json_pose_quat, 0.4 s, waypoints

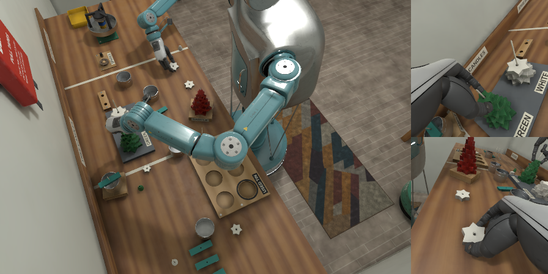R 402 -178 16, -43 12 -89, 26 97 0, 23, tips 15 20 125, 15 72 126, 6 44 75. L 634 190 123, -7 -20 -98, -96 29 0, 14, tips 16 -26 124, 15 -65 126, 7 -45 63. Base. Camera 473 770 1017, -11 -47 -87, -97 24 0
{"right": {"position": [0.402, -0.178, 0.016], "rotation": [0.229, -0.128, -0.965, -0.030], "gripper": 0.023, "thumb": [0.015, 0.020, 0.125], "index": [0.015, 0.072, 0.126], "middle": [0.006, 0.044, 0.075]}, "left": {"position": [0.634, 0.190, 0.123], "rotation": [0.088, 0.591, -0.800, 0.063], "gripper": 0.014, "thumb": [0.016, -0.026, 0.124], "index": [0.015, -0.065, 0.126], "middle": [0.007, -0.045, 0.063]}, "base": [0.000, 0.000, 0.000]}

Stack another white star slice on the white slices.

{"right": {"gripper": 0.007, "thumb": [0.016, 0.031, 0.123], "index": [0.016, 0.061, 0.124], "middle": [0.006, 0.044, 0.072]}, "left": {"gripper": 0.023, "thumb": [0.016, -0.021, 0.124], "index": [0.015, -0.073, 0.126], "middle": [0.006, -0.043, 0.072]}}
